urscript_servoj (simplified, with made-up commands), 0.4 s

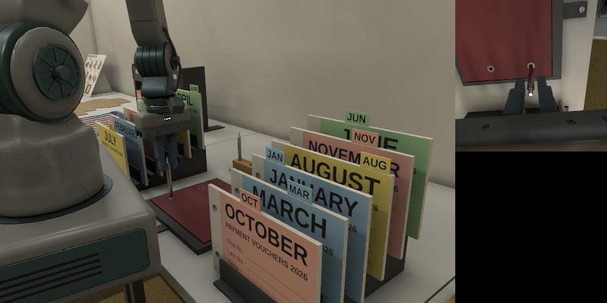R joints -39 27 4 141 -9 13 -47, 294 217 97, 1 0 -100, -99 -14 -1, 17. Torso joints 560. Base. Camera 73 -509 364, 43 85 -31, 88 -47 -5
servoj([-0.6868, 0.4657, 0.0675, 2.4546, -0.1513, 0.2201, -0.8150])
rq_move(216)
set_torso([0.560])
set_base([0.000, 0.000, 0.0000])

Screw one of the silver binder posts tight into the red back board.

servoj([-0.5146, 0.4804, 0.2589, 2.4525, -0.5166, 0.2518, -1.3495])
